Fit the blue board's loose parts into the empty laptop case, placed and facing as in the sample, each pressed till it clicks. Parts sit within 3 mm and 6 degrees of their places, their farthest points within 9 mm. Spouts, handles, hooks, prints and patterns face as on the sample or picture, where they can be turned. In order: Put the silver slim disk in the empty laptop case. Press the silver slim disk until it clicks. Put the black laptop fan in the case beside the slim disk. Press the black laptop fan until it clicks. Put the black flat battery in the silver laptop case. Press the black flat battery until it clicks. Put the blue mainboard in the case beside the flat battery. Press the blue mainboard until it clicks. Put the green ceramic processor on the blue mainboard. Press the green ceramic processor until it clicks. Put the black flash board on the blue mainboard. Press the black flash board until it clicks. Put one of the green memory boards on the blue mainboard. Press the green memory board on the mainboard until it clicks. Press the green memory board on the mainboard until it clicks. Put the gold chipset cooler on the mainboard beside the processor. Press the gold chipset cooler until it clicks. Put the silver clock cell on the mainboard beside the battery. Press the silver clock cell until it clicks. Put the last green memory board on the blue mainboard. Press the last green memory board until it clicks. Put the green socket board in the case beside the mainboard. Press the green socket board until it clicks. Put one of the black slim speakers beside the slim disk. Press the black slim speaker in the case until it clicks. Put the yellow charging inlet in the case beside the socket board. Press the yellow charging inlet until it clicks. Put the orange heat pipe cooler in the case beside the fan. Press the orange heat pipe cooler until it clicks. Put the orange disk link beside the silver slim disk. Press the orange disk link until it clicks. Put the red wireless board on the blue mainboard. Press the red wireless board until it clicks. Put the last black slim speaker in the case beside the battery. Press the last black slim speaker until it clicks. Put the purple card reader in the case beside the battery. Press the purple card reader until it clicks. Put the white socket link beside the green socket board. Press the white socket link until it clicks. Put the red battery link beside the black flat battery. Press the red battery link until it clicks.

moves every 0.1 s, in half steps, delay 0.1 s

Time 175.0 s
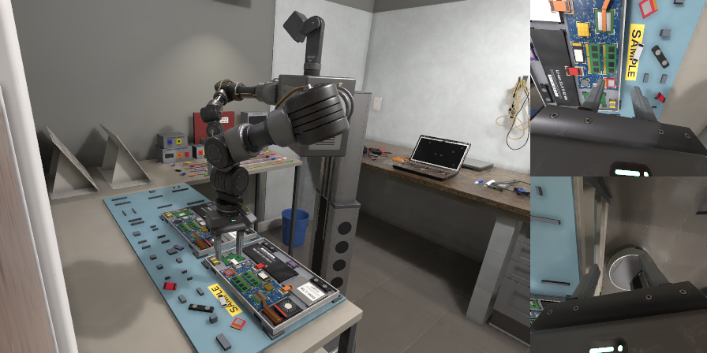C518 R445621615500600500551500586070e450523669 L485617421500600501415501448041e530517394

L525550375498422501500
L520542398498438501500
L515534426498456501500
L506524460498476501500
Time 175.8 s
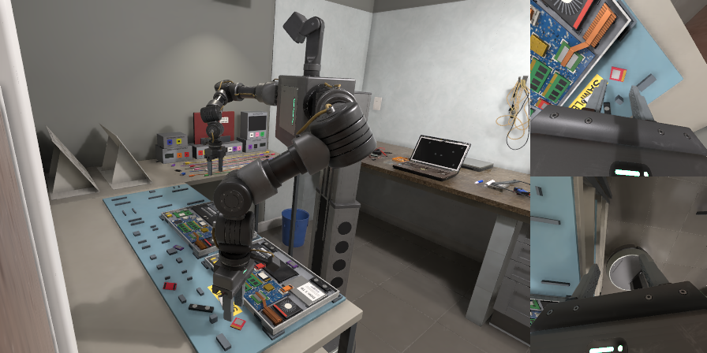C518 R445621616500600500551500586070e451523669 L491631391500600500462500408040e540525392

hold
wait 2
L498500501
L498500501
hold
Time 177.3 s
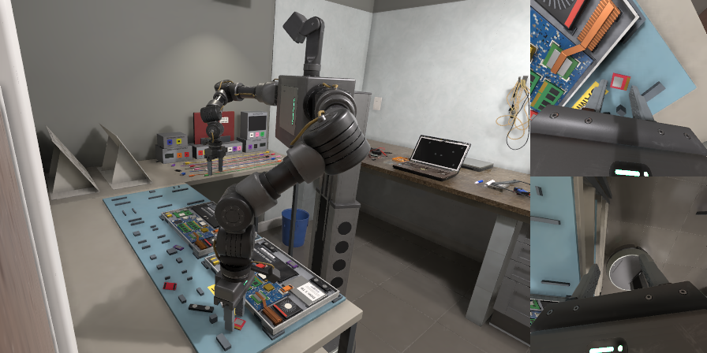C518 R445621616500600500551500586070e451523669 L491639392500600500462500407040e538529393

hold
L500500500500500500481
L500500500
hold
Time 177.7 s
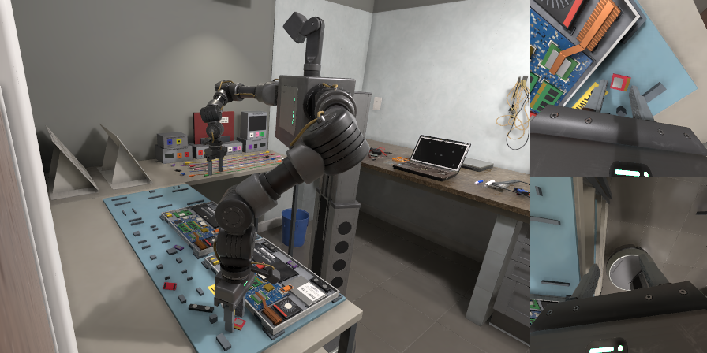C518 R445621616500600500551500586070e451523669 L491639392500600500462500407039e537529393

hold
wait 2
L500492500500500500490
L500482500
L497464504500498500500
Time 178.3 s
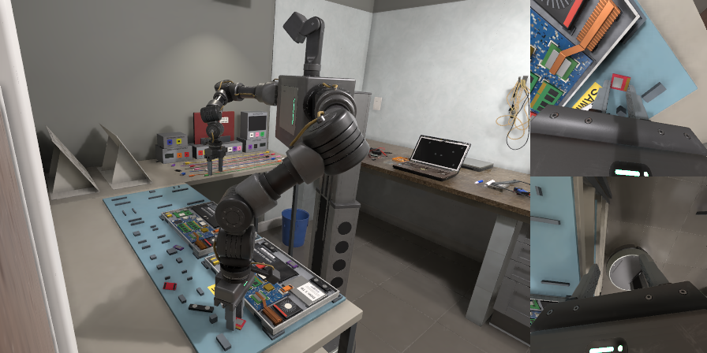C518 R445621616500600500551500586070e451523669 L491639392500600500462500407029e538529393

L495450512500494500500
L482452535500478500500
L467468561499460498500
L448484592499440498500e439498513
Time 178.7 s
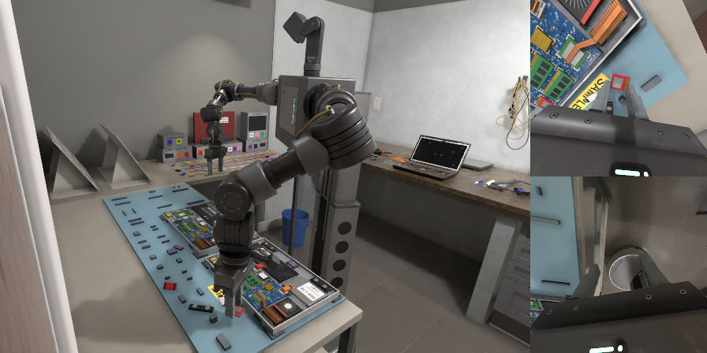C518 R445621616500600500551500586070e450523669 L490631395499600500468500405029e540526392

L436496612500428500500e416506521
L428500628501420502500e406510528
L429502629501416502500e399518536
L427500630502414499500e392516545
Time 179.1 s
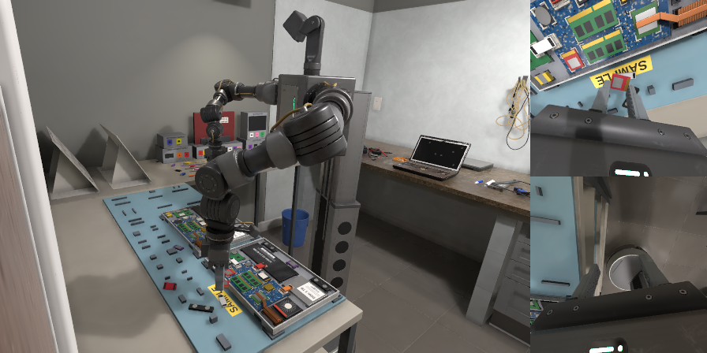C518 R445621616500600500551500586070e450523669 L478629416500600499514499401029e525526396

L431500628502414499500e391518555
L428498628500414500500
L427500630500414500500
L429502629500414500500
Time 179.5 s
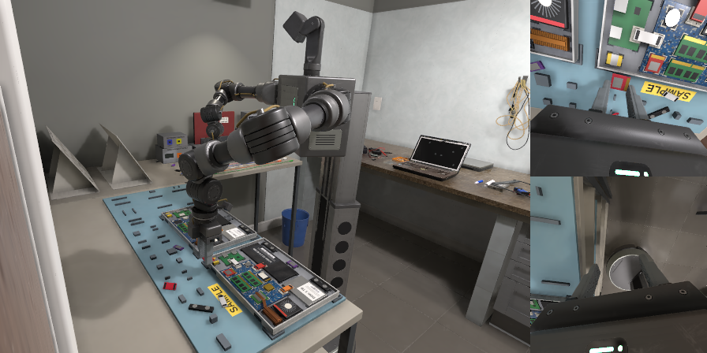C518 R445621616500600500551500586070e450523669 L464629441500600500566500425029e504530406

L430500627501416502500
L430498627501416502500e408520600
L431500628500416500500e410504610
L429498629500414500500e416500618
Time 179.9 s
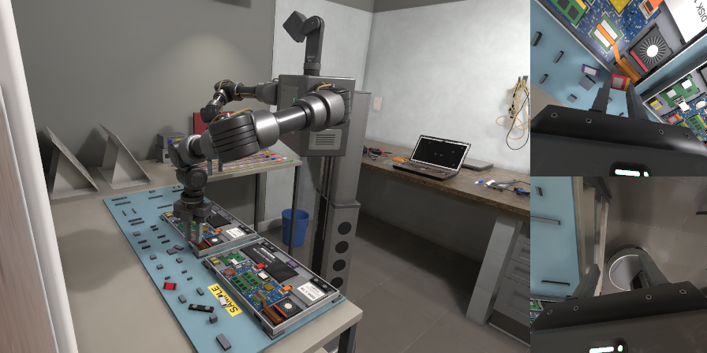C518 R445621616500600500551500586070e450523669 L449629467500600500597500474029e484535424

L428498628500414500500e424496625
L431500624501418502500e438500625
L437500614501424502500e451508620
L451508590501440502500
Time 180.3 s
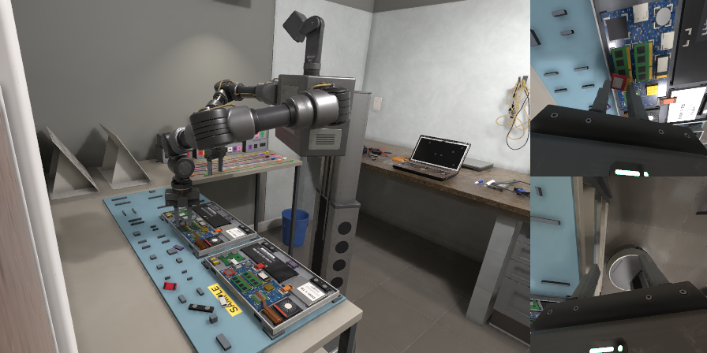C518 R445621616500600500551500586070e450523669 L435629493500600500595500532029e468535449

L465516562501458502500
L482520530501476502500
L492518511
L498510501500498500500
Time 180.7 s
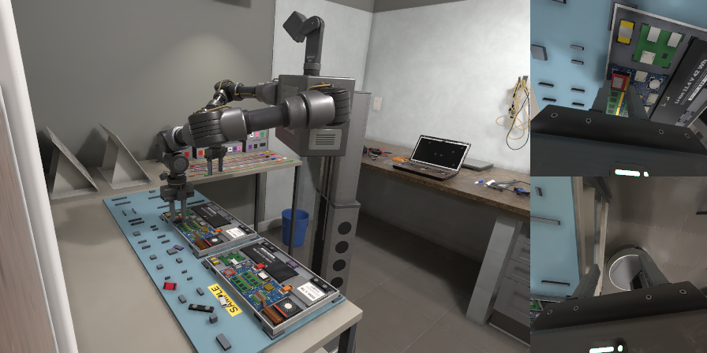C518 R445621616500600500551500586070e450523669 L427631507500600500580500561029e464539465

hold
hold
L502500499
hold
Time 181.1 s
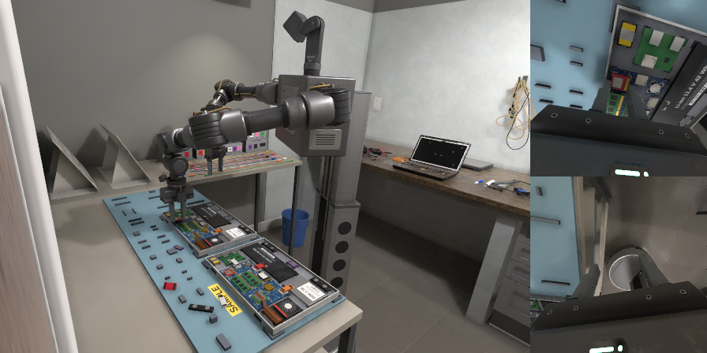C518 R445621616500600500551500586070e450523669 L427633507500600500579500561029e464540466

hold
L504502498
L504506498
L504510498502502499500
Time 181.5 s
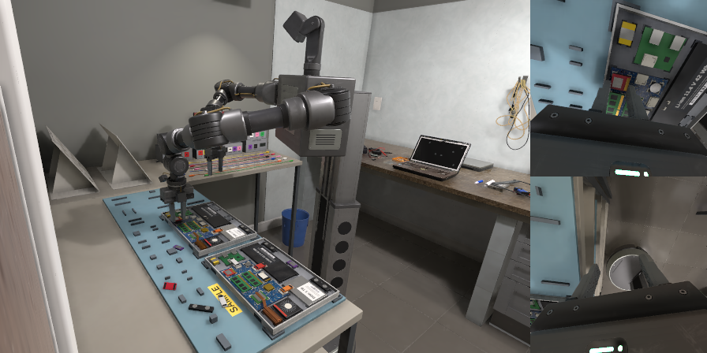C518 R445621616500600500551500586070e450523669 L427633507500600500579500561029e464540466

L504512498
L502510499
L500506500500500500510
L500502500500500500504
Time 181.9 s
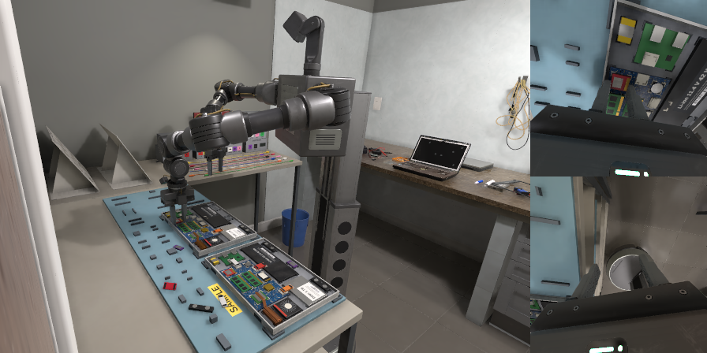C518 R445621616500600500551500586070e450523669 L428635507500600501580499561029e465541465

L503500501
L500494500
L499492498
hold
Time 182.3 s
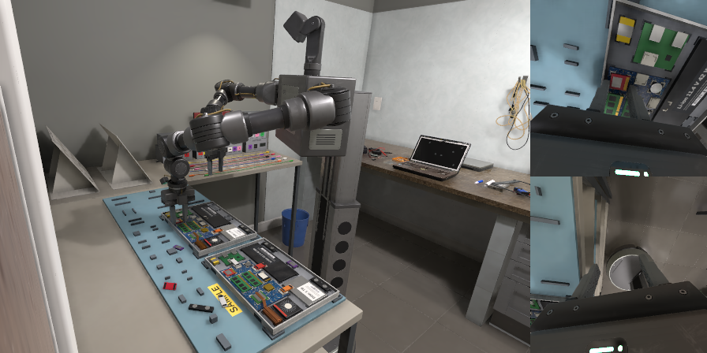C518 R445621616500600500551500586070e451523669 L428635507500600501580499561033e465541465

hold
hold
hold
hold
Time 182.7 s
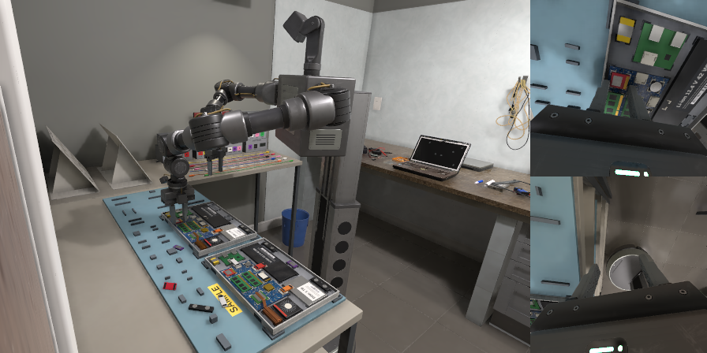C518 R445621616500600500551500586070e450523669 L428634507500600501580499561033e465541465

L496500505500500500479
L493500508
L491500509497500499500
L491500509
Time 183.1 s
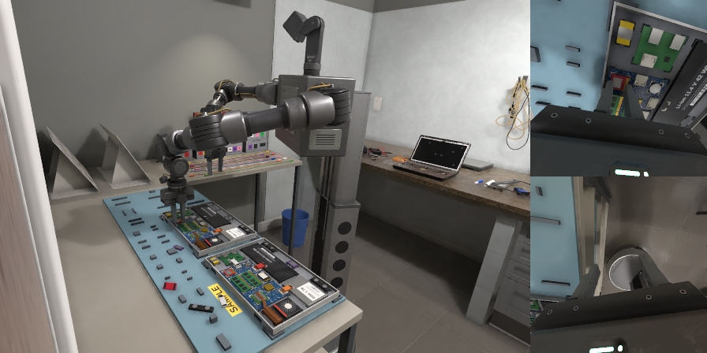C518 R445621616500600500551500586070e450523669 L427634508500600501580499561013e464541466

hold
hold
L499502498
L499506498
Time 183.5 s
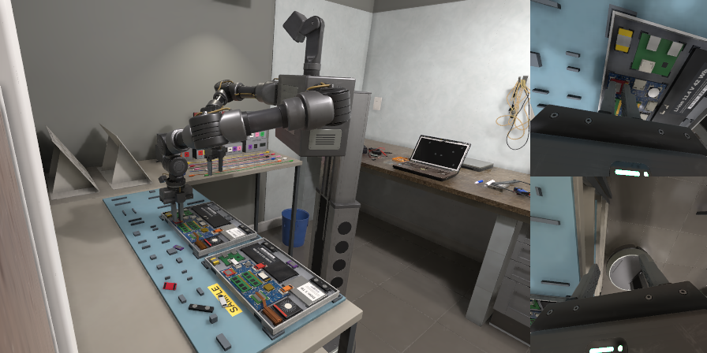C518 R445621616500600500551500586070e450523669 L426634509501600499580500561012e464541469

L500514500
L501520502
L503528501
L502536499
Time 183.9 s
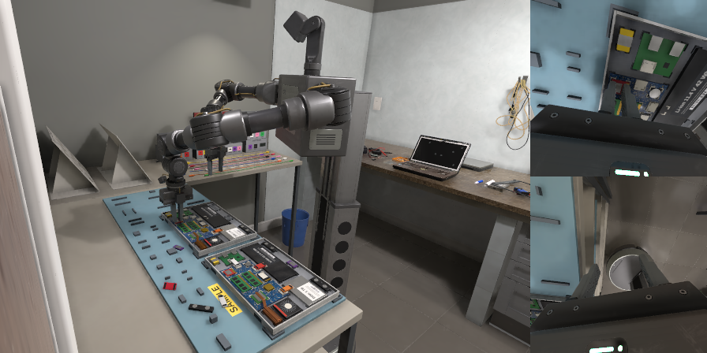C518 R445621616500600500551500586070e450523669 L426635509500600499579500561012e464541469

L502538499
hold
hold
hold
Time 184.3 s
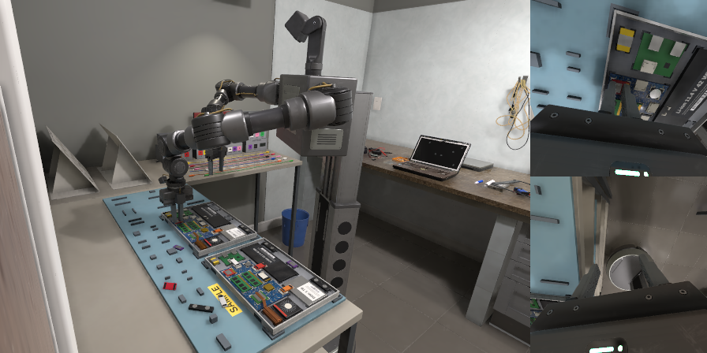C518 R446620616500600500551500586070e450523669 L426635509500600499579501561012e464542470

L503522501
L503508501
L503500501
L503490501502500499540
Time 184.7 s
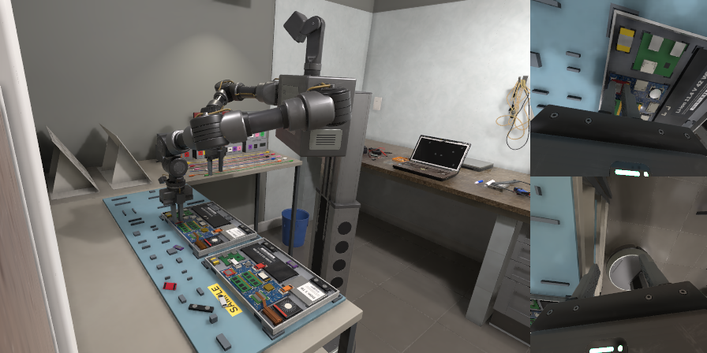C518 R445621616500600500551500586070e450523669 L426635509501600499579500561012e464542469

L504474495500502500540
L508464485500504500540
L517470456500510500540e509472445
L529486427500514500539e518478420
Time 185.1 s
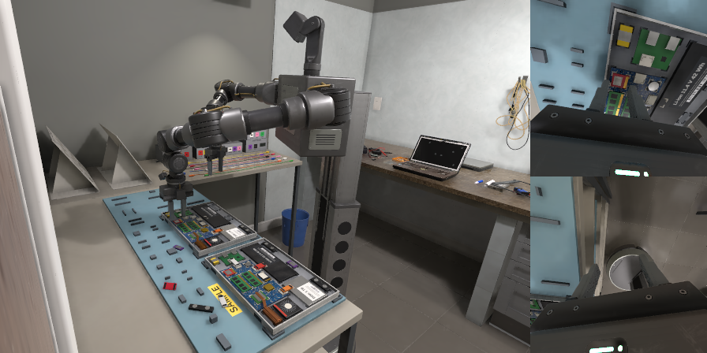C518 R445621616500600500551500586070e451523669 L427630507501600500581500559040e464539467

L541496396500520500500e533486393
L550500378500526500500e546488379
L554500368502528499500e558486375
L556500368502528499500e561482385
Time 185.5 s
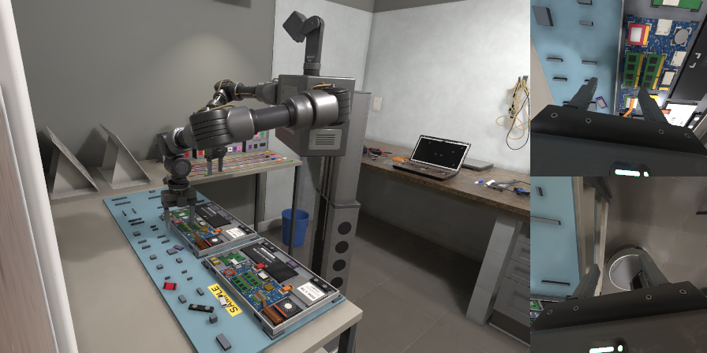C518 R445621616500600500551500586070e450523669 L435629486500600500589500546072e469535447

L554500368500528500500
L552500369500528500500
L554500368500528500500
L554500368500526500500
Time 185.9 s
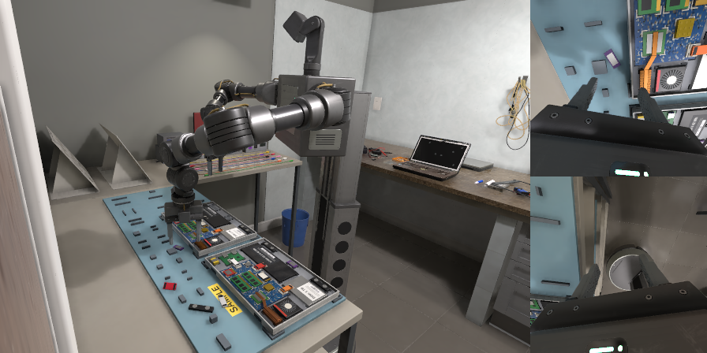C518 R445621616500600500551500586070e451523669 L446629459500600500596500528072e483532425

L554500368500526500500
L554500368500528500500e582478433
L552500369500528500500
L552500369498528501500
